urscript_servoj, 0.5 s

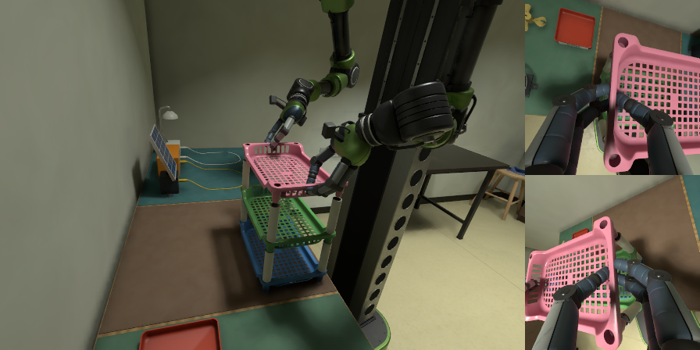R joints -21 -44 131 63 -29 78, 342 -75 295, 67 20 -71, -19 -88 -43, 1, tips 0 -10 145, 12 10 146, -12 6 146. L joints 21 -19 126 60 -105 65, 402 185 290, 45 -26 -86, -22 -96 17, 0, tips 0 10 144, 12 -11 145, -12 -3 145. Torso joints 833. Base. Camera 752 547 538, -48 -77 -42, -87 50 7
servoj([-0.3739, -0.7727, 2.2926, 1.0992, -0.5135, 1.3550]) # right
rq_move(254) # right
set_thumb([0.000, -0.010, 0.145]) # right
set_index([0.012, 0.010, 0.146]) # right
set_middle([-0.012, 0.006, 0.146]) # right
servoj([0.3636, -0.3264, 2.1916, 1.0398, -1.8307, 1.1379]) # left
rq_move(254) # left
set_thumb([0.000, 0.010, 0.144]) # left
set_index([0.012, -0.011, 0.145]) # left
set_middle([-0.012, -0.003, 0.145]) # left
set_torso([0.833])
set_base([0.000, 0.000, 0.0000])

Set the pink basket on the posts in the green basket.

servoj([-0.3728, -0.7670, 2.2533, 1.1625, -0.4992, 1.2858]) # right
rq_move(255) # right
set_thumb([0.000, 0.014, 0.131]) # right
set_index([0.012, -0.009, 0.137]) # right
set_middle([-0.012, -0.012, 0.137]) # right
servoj([0.3630, -0.3298, 2.1596, 1.0314, -1.8132, 1.1057]) # left
rq_move(255) # left
set_thumb([0.000, -0.011, 0.132]) # left
set_index([0.012, 0.010, 0.135]) # left
set_middle([-0.012, 0.010, 0.138]) # left
